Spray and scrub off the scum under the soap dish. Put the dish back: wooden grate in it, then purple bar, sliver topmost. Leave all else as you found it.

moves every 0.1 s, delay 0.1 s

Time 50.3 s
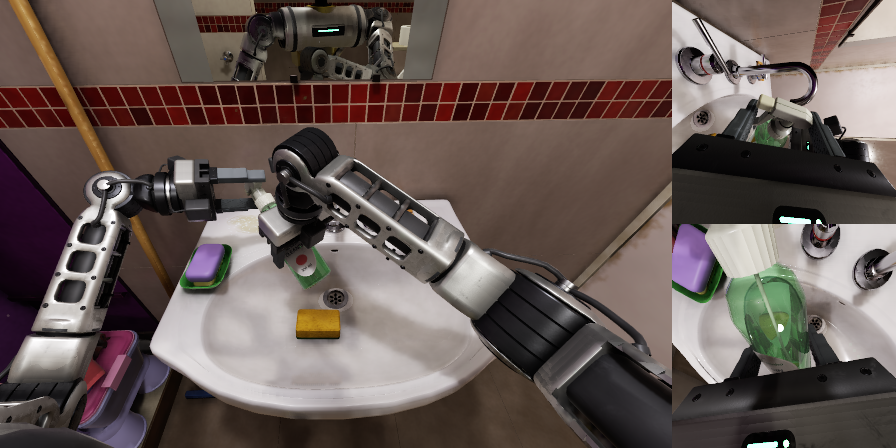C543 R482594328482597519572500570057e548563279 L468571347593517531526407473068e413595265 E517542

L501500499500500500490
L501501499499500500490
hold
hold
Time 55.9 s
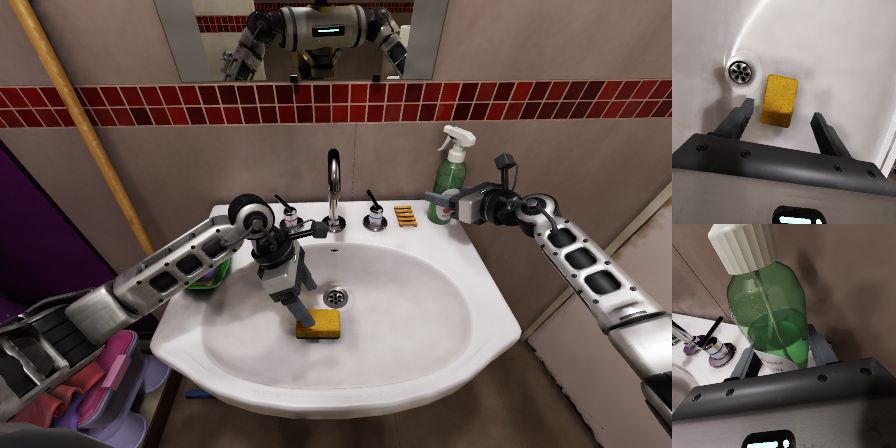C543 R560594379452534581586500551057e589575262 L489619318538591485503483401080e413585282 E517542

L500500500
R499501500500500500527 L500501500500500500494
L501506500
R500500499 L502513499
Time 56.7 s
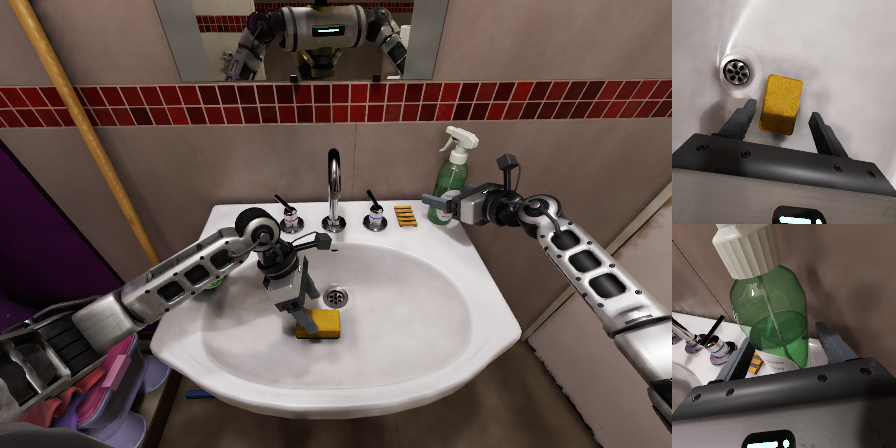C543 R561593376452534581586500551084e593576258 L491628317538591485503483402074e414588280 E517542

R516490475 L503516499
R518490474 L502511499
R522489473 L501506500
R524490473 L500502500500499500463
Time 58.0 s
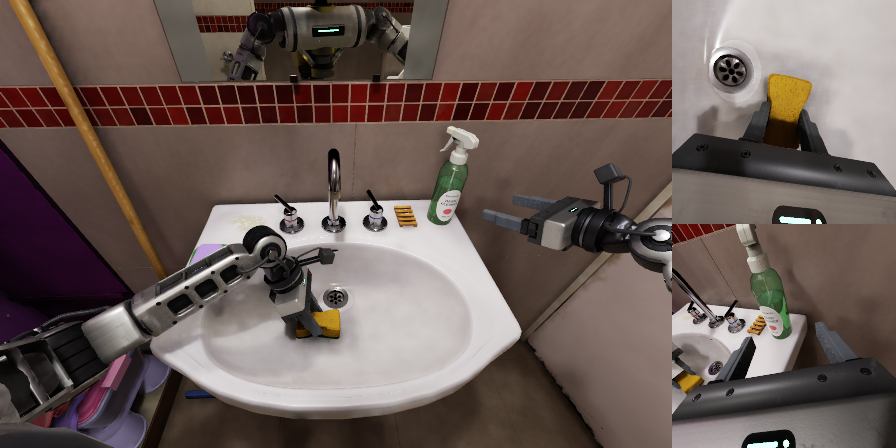C543 R582584352452534581586500551084e612575236 L492635317539591486504483402038e415589278 E517542

L498488501
L496477502502500500500
L491467504504500499500
L484458507506500498500
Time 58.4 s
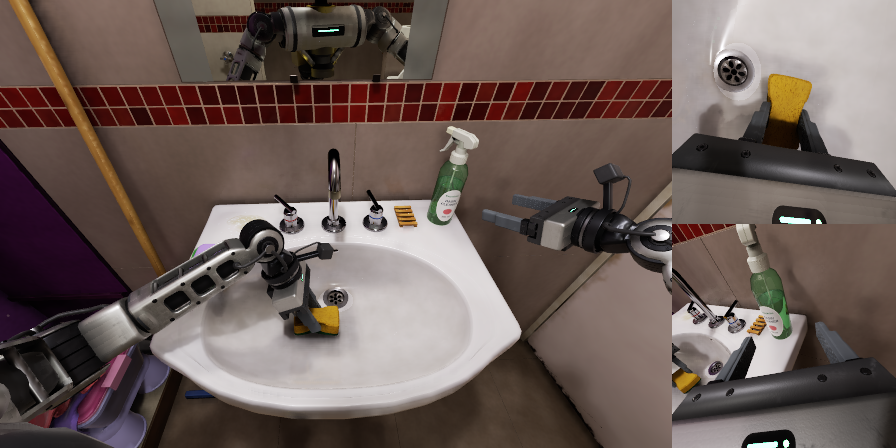C543 R582584352452534581586500551084e612575236 L490626318539591489504486401038e413587279 E517542

L478453510508499498500
L474454515509499498500e477481501
L471459520508499498500e480481501
L467469529e484481504
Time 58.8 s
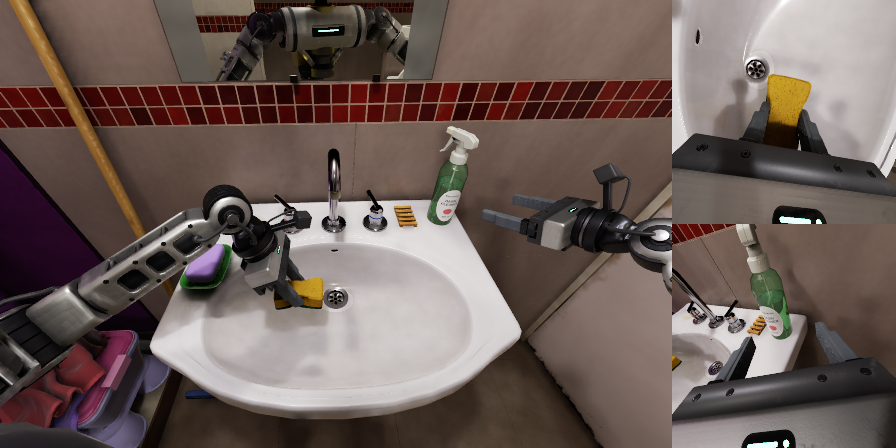C543 R582584352452534581586500551084e612575236 L479607324542591500505498400038e403579280 E517542

L463478537502500500500e489482507
L461484542
R500500500 L461487542
L463489543
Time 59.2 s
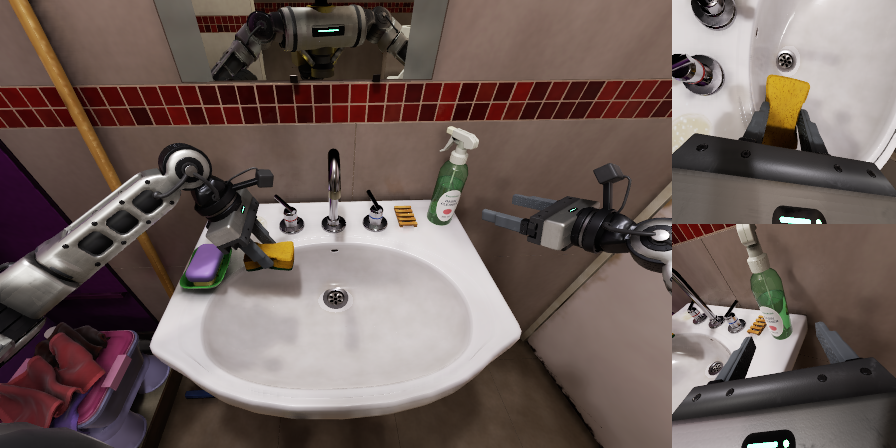C543 R582584352452534581586500551084e612575236 L465599338542591502505500400038e400572284 E517542

L467493543
L473500543
L479506542
L485512538
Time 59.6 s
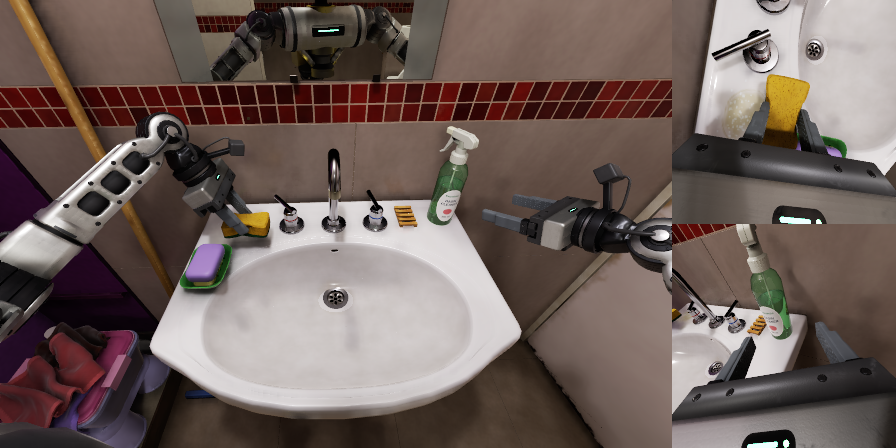C543 R582584352452534581586500551084e612575236 L452597356542591501505499400038e404567292 E517542

L488514531
L493513520
L497510511
hold
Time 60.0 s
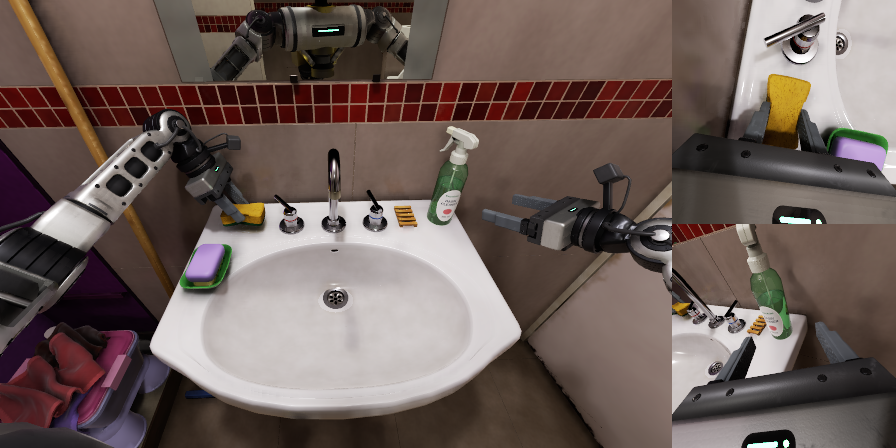C543 R582584352452534581586500551084e612574236 L447602368542591501505499400038e410566297 E517542

L500502501
hold
hold
L501504497
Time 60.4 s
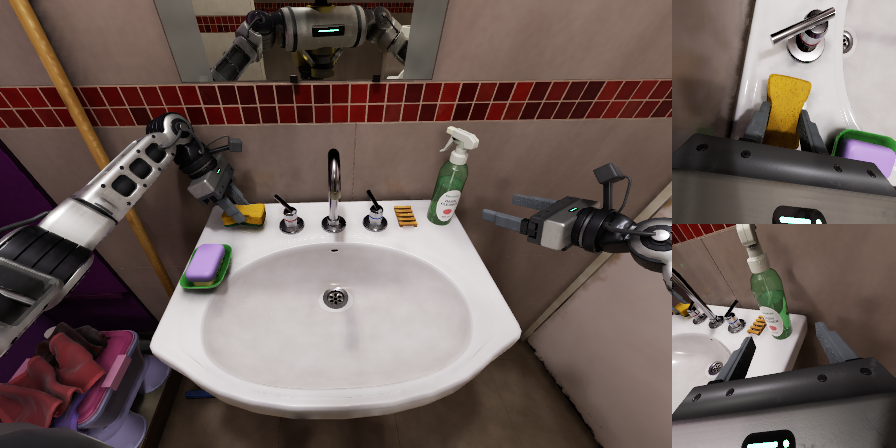C543 R582584352452534581586500551084e612574236 L447603368542591502505500400038e410566297 E517542

L503508493
L503510490
L501508491
L491506495
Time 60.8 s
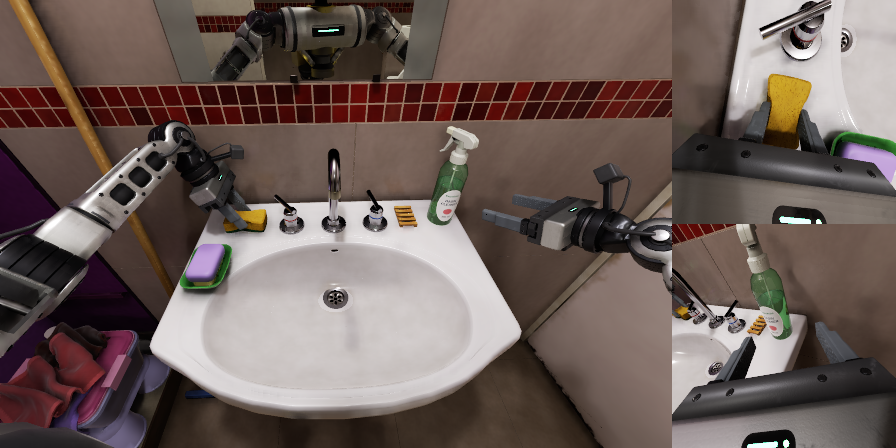C543 R582584352452534581586500551084e612575236 L448607365542591502505500400039e408568295 E517542

L481504501
L474502512
L480502522
L515502519e523499517
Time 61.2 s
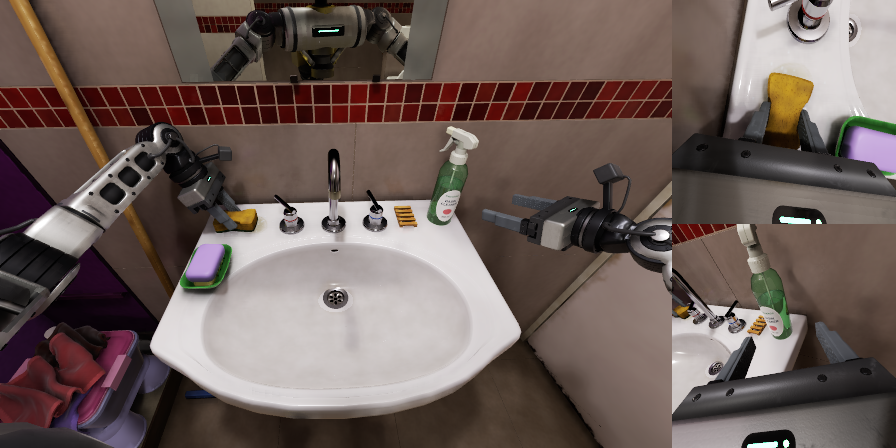C543 R582584352452534581586500551084e612575236 L440607370542591502505500400039e409565297 E517542

L548501507e524508511
L544501488e507514496
L517501475
L483501480
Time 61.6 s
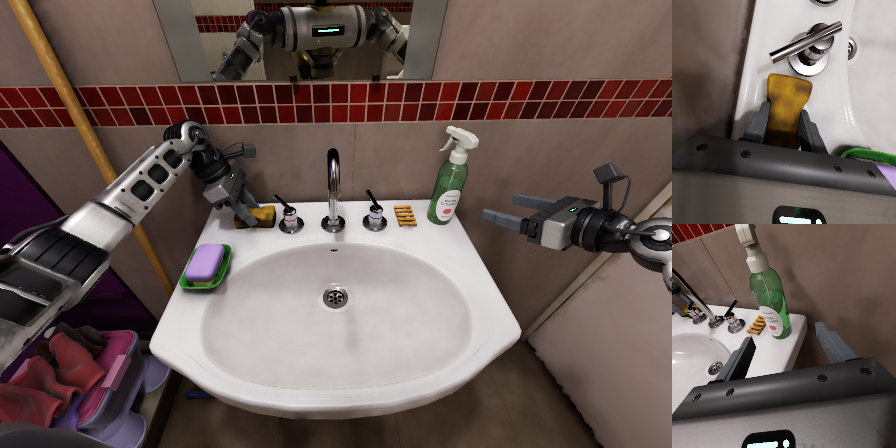C543 R581584352452534581586500551084e612574236 L453607366542591502505500400039e412569297 E517542

L462501494
L460502512
L474501522
L514501518
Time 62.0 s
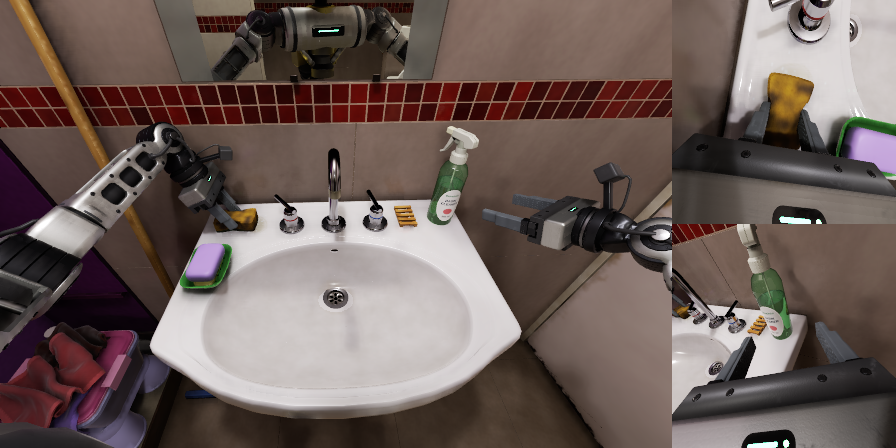C543 R582584352452534581586500551084e612574236 L440607369542591502505500400039e409566297 E517542

L547501506
L544501487
L517501475e489515483
L483501480
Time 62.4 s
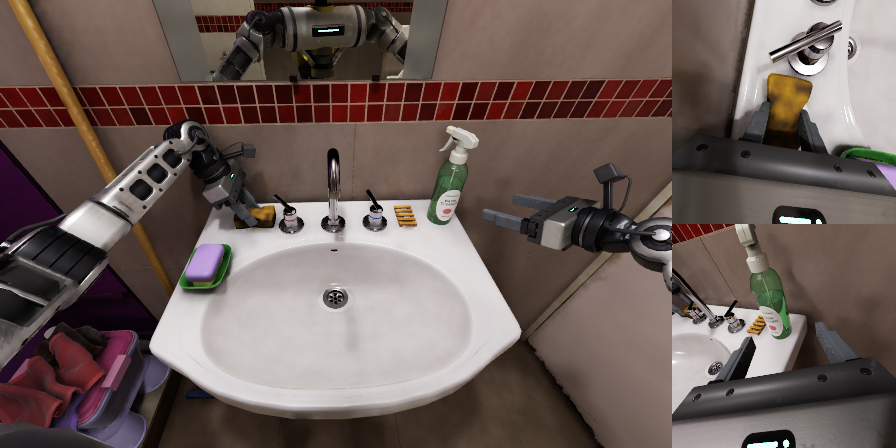C543 R582584352452534581586500551084e612574236 L453607366542591502505500400039e411569297 E517542

L462501495
L460501512
L475501521
L515502517
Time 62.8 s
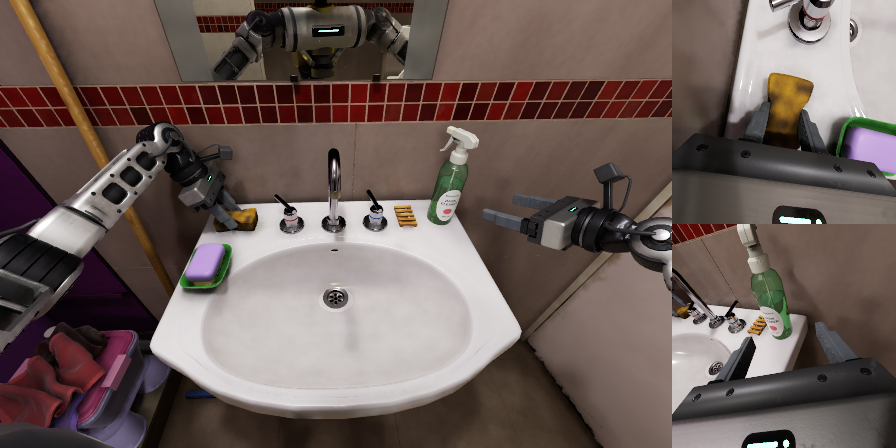C543 R582584352452534581586500551084e612574236 L440607370542591502505500400039e409566297 E517542

L548501506
L543501488
L516501475
L483502480e480507481
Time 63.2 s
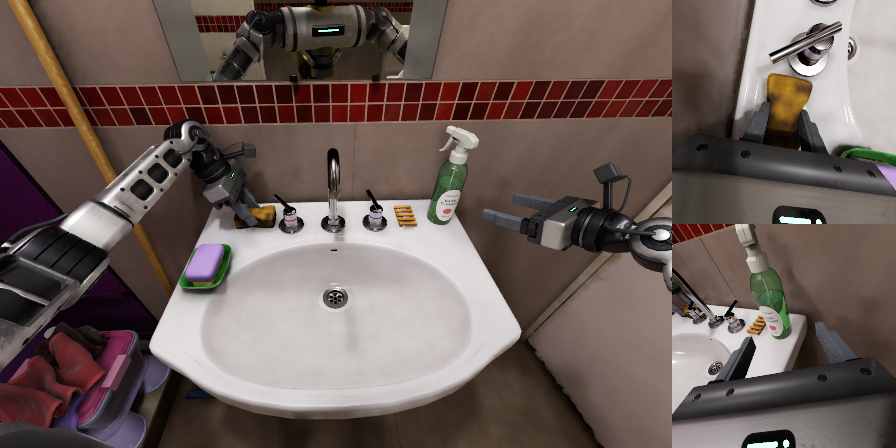C543 R581584352452534581586500551084e612574236 L453607366542591502505500400039e411569297 E517542

L462502494
L460501511
L474501521
L514502518
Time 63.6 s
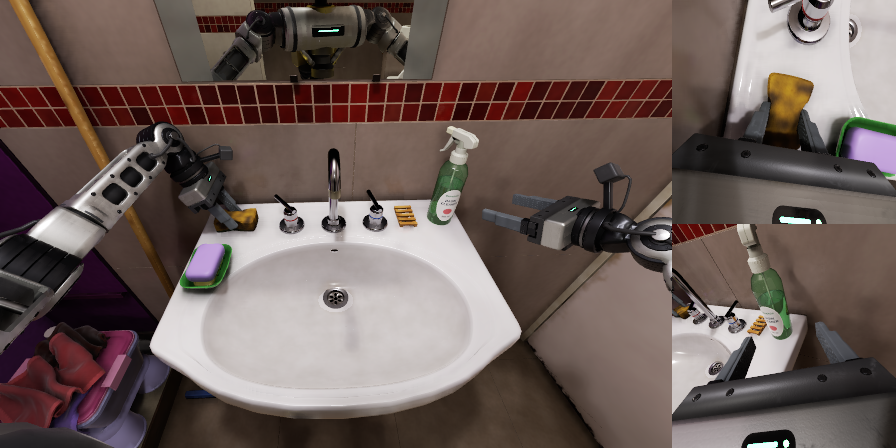C543 R582584352452534581586500551084e612574236 L440607369542591502505500400039e409566297 E517542

L547501507
L543501488
L516501474
L483502479
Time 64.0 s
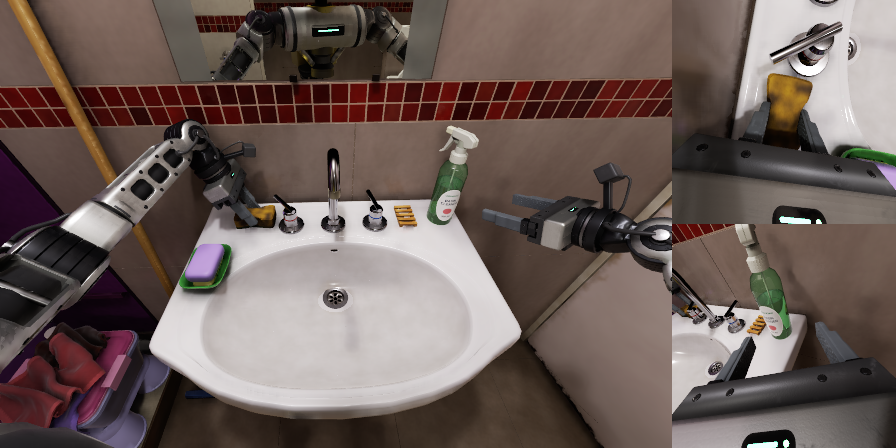C543 R582584352452534581586500551084e612574236 L452607365542591502505500400039e411569297 E517542

L462501494e483498489
L460501512
L474502522
L514502518
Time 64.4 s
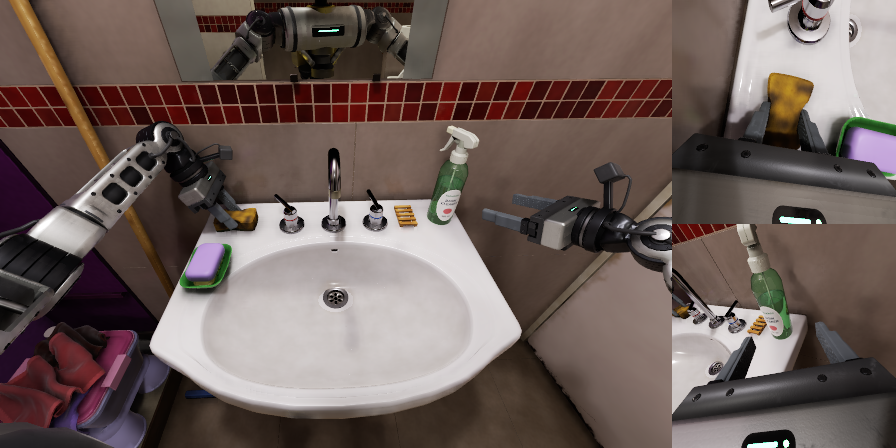C543 R582584352452534581586500551084e612574236 L440607371542591502505500400039e409566297 E517542

L548501506
L544501487
L520501474
L503502478
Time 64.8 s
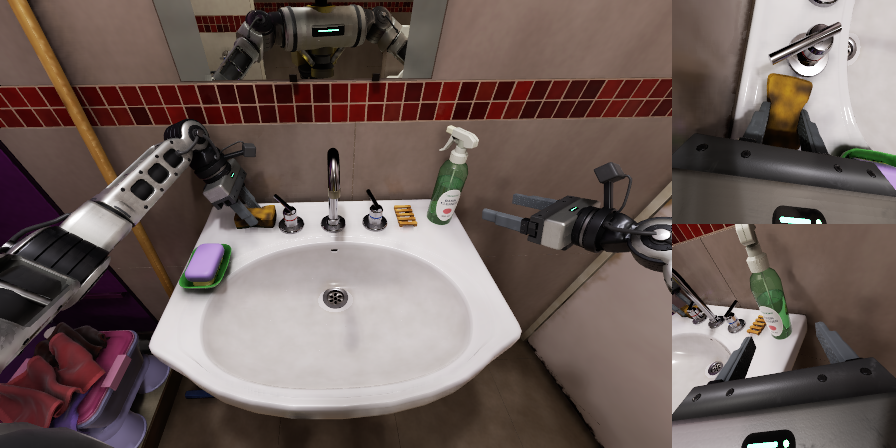C543 R582584352452534581586500551084e612574236 L454607365542591502505500400039e412569297 E517542

hold
hold
hold
L500497497
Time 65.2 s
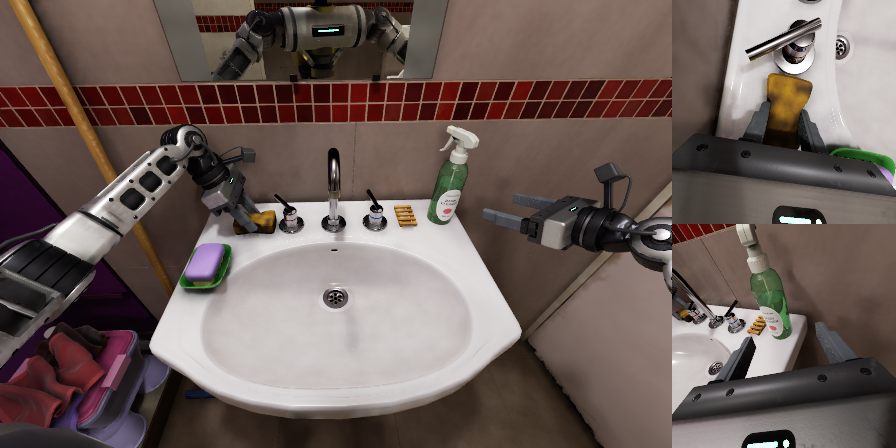C543 R582584352452534581586500551084e612574236 L454607364542591502505500400039e410569295 E517542

L500492494
L501486487e493501493
L504483479
L512486467
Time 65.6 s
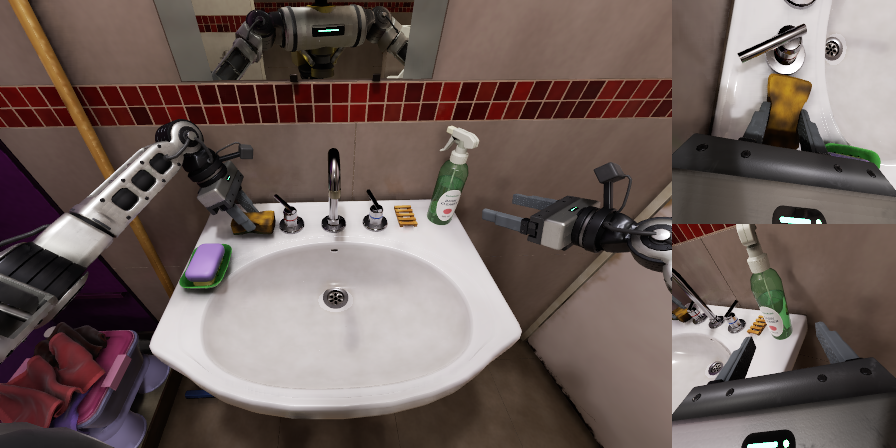C543 R582584352452534581586500551084e612574236 L455601358542591502505500400038e407570293 E517542

L519492458
L525501454498500500500
L529509456497500500500
L534518459496501500500e503516487
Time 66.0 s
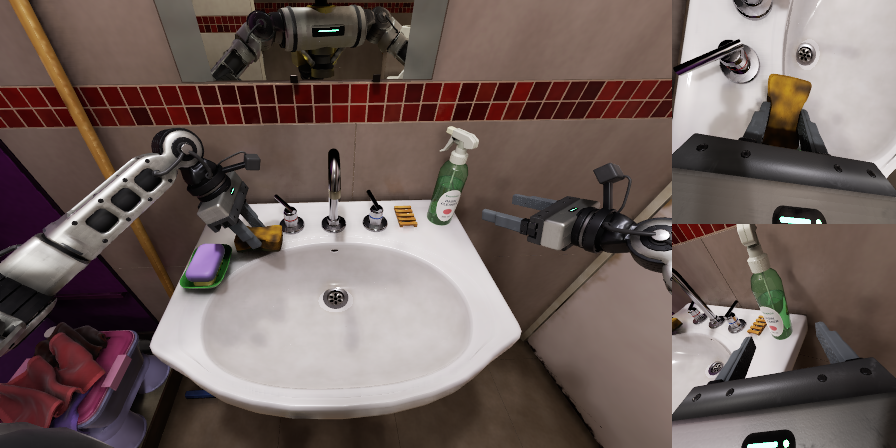C543 R582584352452534581586500551084e612575236 L466603339541591500505498400038e402573285 E517542

L536523462496501500500e510519491
L537525464496501500500e513520493
L537525465495500501500
L534528469495500501500
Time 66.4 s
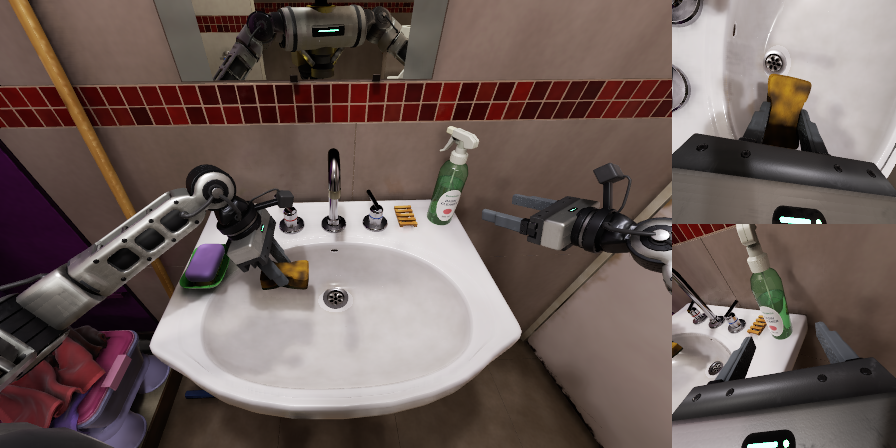C543 R582584352452534581586500551084e612574236 L482613324540591494504491400038e407581281 E517542

L529531475495501501500
L523535483495501501500
L517536490495500501500
L511532494496500501500
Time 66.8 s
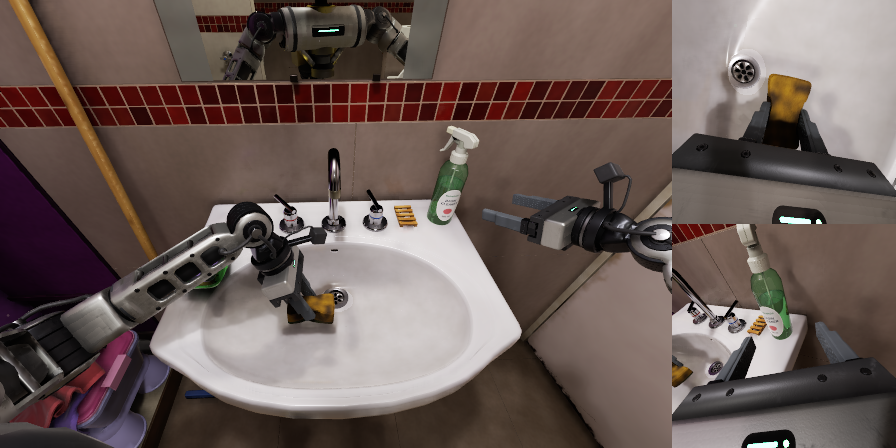C543 R582584352452534581586500551084e612574236 L490626318539591488504485401038e414587280 E517542

L505525497
L502516499
L500509500
hold
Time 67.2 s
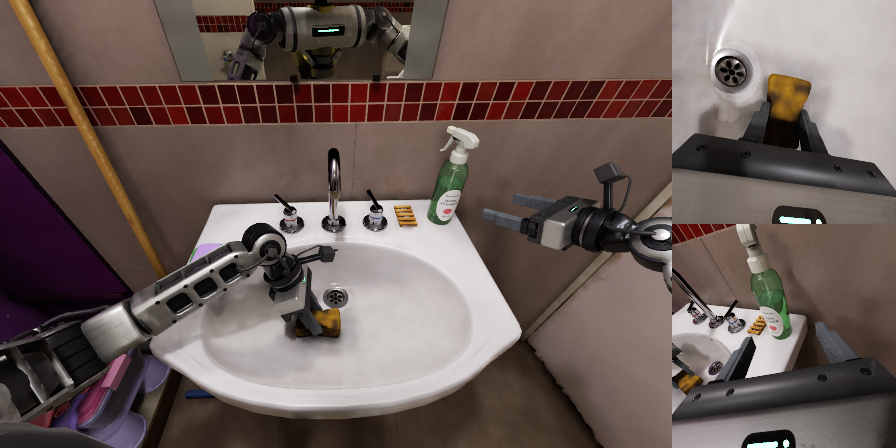C543 R582584352452534581586500551084e612574236 L492634317538591486504483401038e415589278 E517542

L500501500
hold
hold
L500500500499500500532
hold
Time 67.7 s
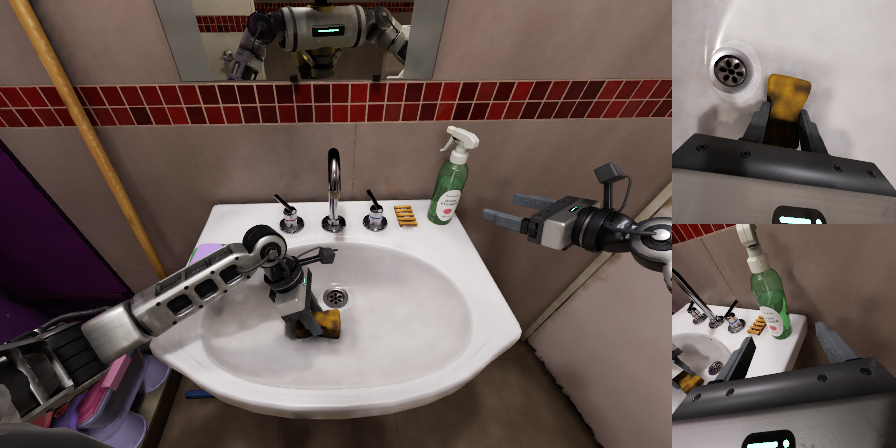C543 R582584352452534581586500551084e612574236 L492634317538591486504483402053e415589278 E517542

hold
hold
L499496500
L498490500e499500499
L496481501501499500500
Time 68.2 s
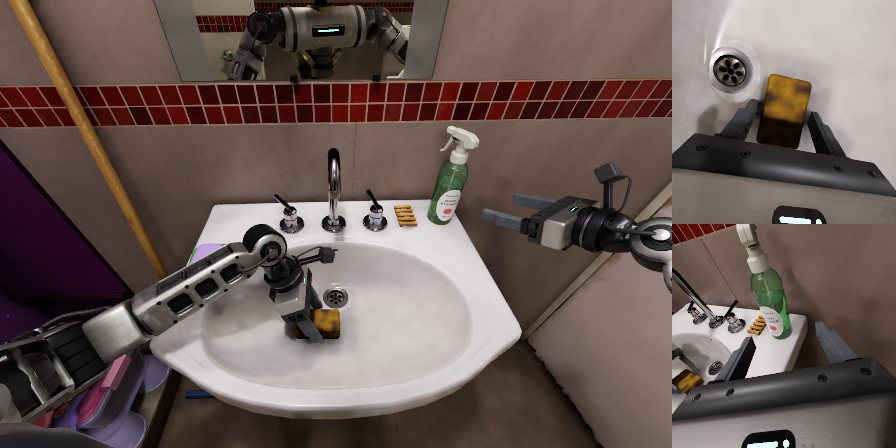C543 R582584352452534581586500551084e612574236 L491632317538591485504483402070e415589278 E517542

L492471501501496500500
L486463503501489501500
L480460504502480503500
L475460505503473504500
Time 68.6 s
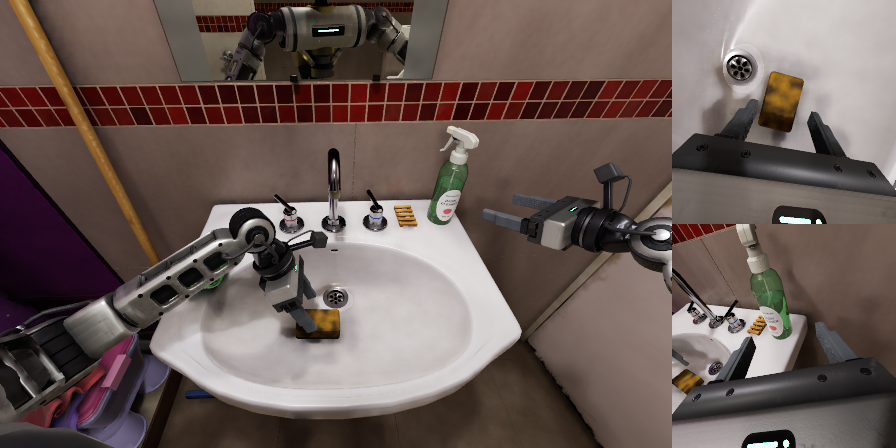C543 R582584352452534581586500551084e612574236 L486618318538592494520485403070e409585278 E517542

L471461507503469504500e481489493
L469462507503467504500e484490494
L468463507504466505500e484487497
L467468508504466505500e479477501
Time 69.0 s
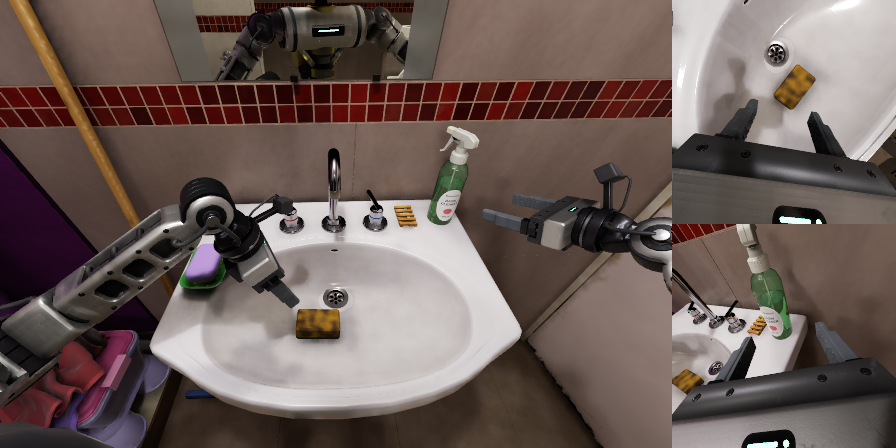C543 R582584352452534581586500551084e612574236 L475603320532594513558491419070e402580276 E517542

L465476510503466504500e478475500
L463483511503466504500e477472498
L461488510504466505500e479474496
L460490510504467505522e481475496
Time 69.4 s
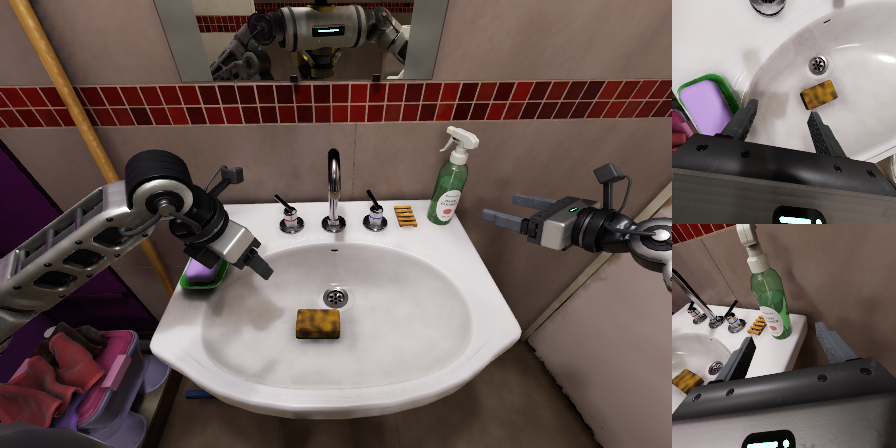C543 R582584352452534581586500551084e612575236 L459594324515594530590500456070e392569275 E517542

L461492509503468504500e482472496
L464497509503473503500e484474494
L468506508502481503500
L475512506501489502500
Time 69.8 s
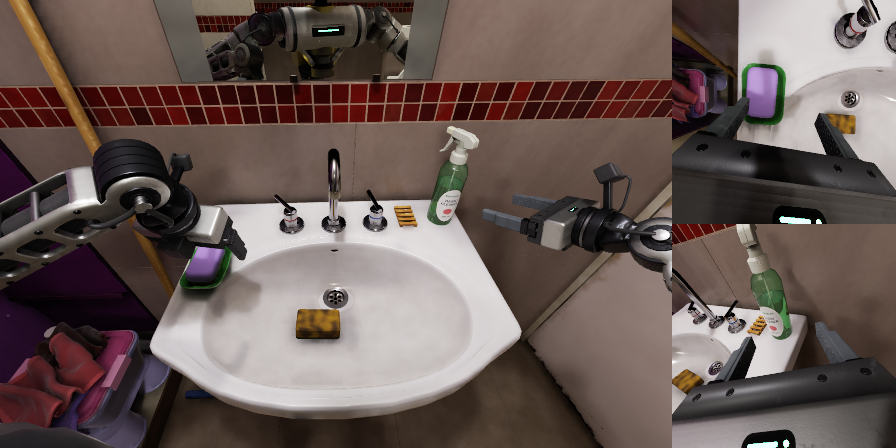C543 R582584352452534581586500551084e612574236 L442592328494593537600507500092e385559272 E517542

L484512505
L492509503
L497504501500500500500
hold
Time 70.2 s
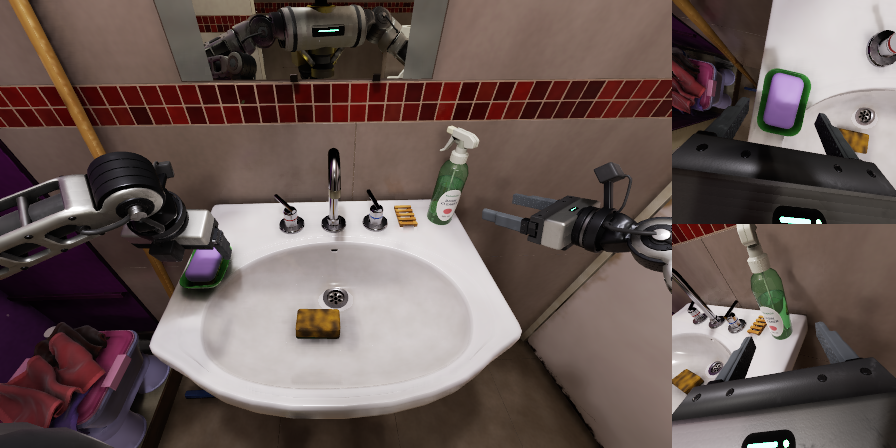C543 R582584352452534581586500551084e612574236 L437596330492593537600507504092e383556269 E517542

hold
hold
L500505502500500500497
L500510504
L500514505
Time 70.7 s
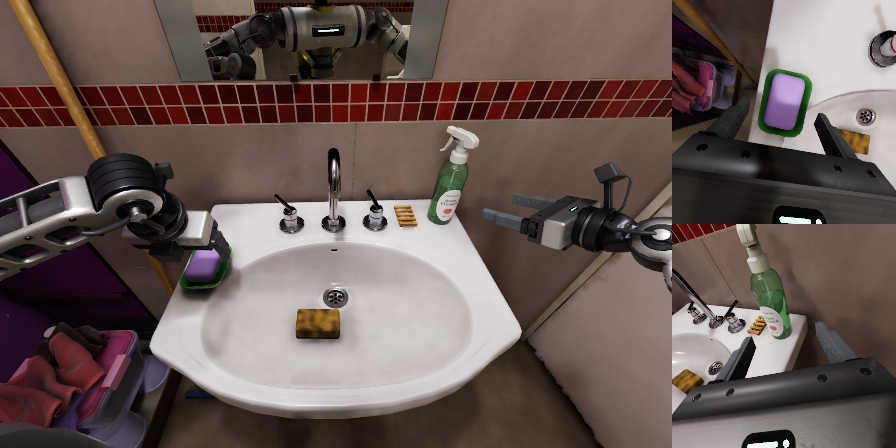C543 R582584352452534581586500551084e612574236 L437597330492593537600507504089e383557269 E517542

L500516505
L500516503
L500515501
L500512500
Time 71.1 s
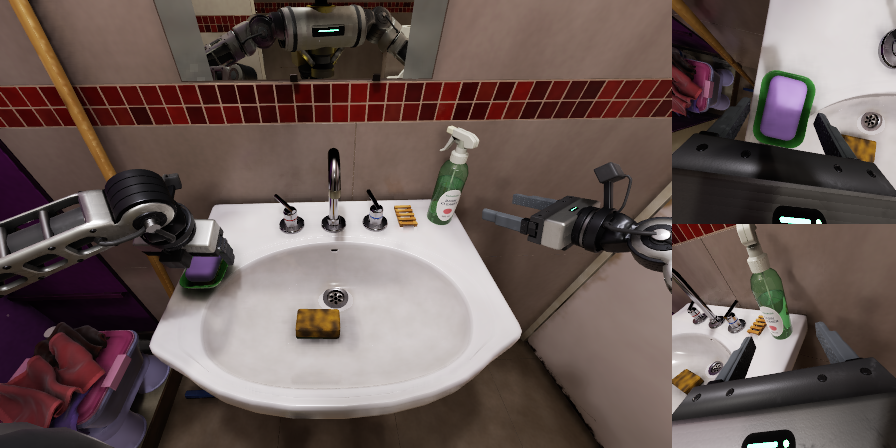C543 R582584352452534581586500551084e612574236 L437603332492593537600507504089e384560268 E517542

L500509500
L500505500
L500502500500500500484
hold
